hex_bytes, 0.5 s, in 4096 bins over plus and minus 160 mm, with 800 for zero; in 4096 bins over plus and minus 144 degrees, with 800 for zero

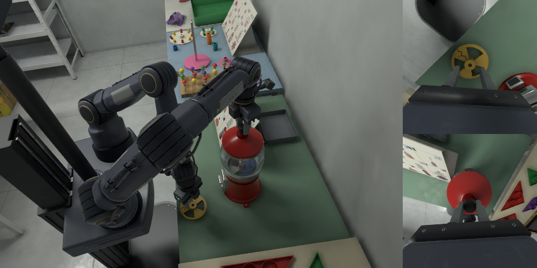R 70 666 595, 0 100 0, 50 0 -87, 28. L -140 983 504, 0 100 -1, 63 0 78, 48. Base. Camera 1050, -8 75 65, 99 10 0

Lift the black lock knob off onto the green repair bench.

7FA811726800800800D557E48306FE8008017E47E9800800800
